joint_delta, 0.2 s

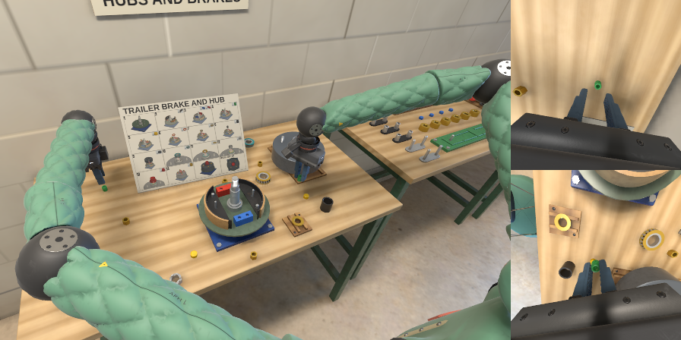R joints 122 26 -114 111 -66 73 -43, 676 7 126, 0 -1 -100, 89 47 0, 14. L joints 106 49 -115 56 106 -85 -86, 950 627 67, -1 -1 -100, 100 -1 -1, 32. Torso joints 496. Base. Camera 99 456 757, 68 -33 -66, -39 -92 6

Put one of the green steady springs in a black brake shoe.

R497452522466515505503486 L488497498489497512492500 B500500500
